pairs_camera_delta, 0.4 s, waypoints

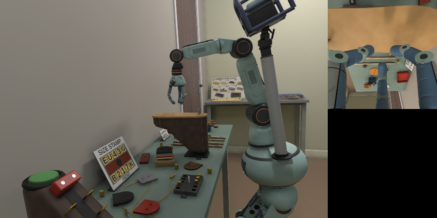R 80 -43 1281, 5 98 21, -65 -13 75, 32, tips 0 -24 147, 20 12 146, -21 12 147. Base. Camera 485, -8 -98 -17

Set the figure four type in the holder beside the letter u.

position x=-6 y=+37 z=+142 rotation rx=+1.5 ry=+17.4 rz=+3.8 grip=+1 thumb thumb_x=+0 thumb_y=+0 thumb_z=+0 index index_x=+0 index_y=+0 index_z=+0 middle middle_x=+0 middle_y=+0 middle_z=+0 | base forward=+0 left=+0 turn_left=+0.0
